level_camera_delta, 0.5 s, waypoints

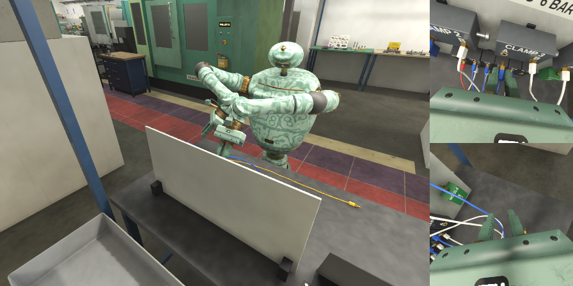R -58 499 921, -64 77 -2, -3 1 100, 30. L 17 465 648, -38 76 -52, -80 1 60, 15. Base. Camera 701, -1 52 86, 100 1 0

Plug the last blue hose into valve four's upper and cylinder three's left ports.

R500500500 L494497488500500500493 B500500500
